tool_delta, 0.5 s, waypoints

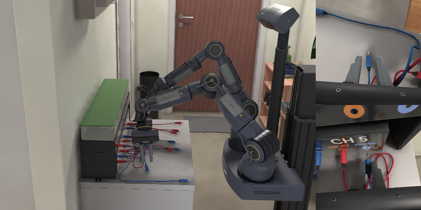R -96 812 1928, -58 82 2, 4 0 100, 11. L -34 811 1493, 10 82 -56, -98 0 -18, 24. Base. Camera 858, 1 36 93, 100 -1 0

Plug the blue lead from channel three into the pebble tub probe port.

R505498502500500500489 L500500500500500500500 B500500500
